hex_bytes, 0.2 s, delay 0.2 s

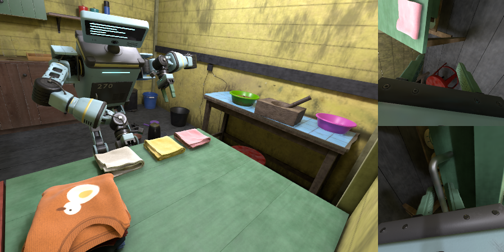R -189 511 679, 50 64 -58, 41 -77 -50, 29. L -75 293 1017, 37 82 -44, -53 58 62, 68. Base. Camera 1203, 5 41 91, 99 -12 0

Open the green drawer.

7FF8047FC800800800FFF800800800800800800609800800800
